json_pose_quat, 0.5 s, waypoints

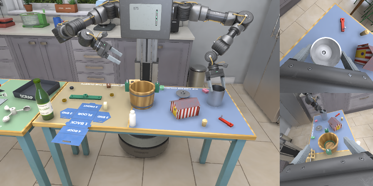R 471 -116 324, -12 83 -55, 99 13 -2, 110. L 379 503 116, 47 27 -84, 49 -87 0, 94. Base. Camera 1457 125 702, -85 -10 -52, -12 99 1
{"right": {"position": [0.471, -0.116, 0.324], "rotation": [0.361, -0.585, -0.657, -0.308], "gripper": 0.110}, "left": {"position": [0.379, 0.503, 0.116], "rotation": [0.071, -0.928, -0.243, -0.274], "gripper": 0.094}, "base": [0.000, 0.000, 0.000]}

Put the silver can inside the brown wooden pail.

{"left": {"position": [0.393, 0.499, 0.145], "rotation": [0.064, -0.935, -0.216, -0.274], "gripper": 0.084}}
